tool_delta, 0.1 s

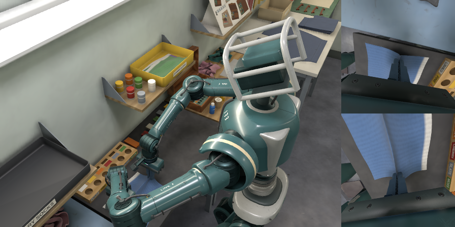R -83 1100 875, 0 100 1, -85 -1 52, 3. L -185 1099 715, 1 100 0, -85 1 53, 3. Base. Camera 1958, 0 65 76, 100 0 0

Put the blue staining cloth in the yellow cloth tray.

R496492477500500500497 L497491477500500500504 B500500500
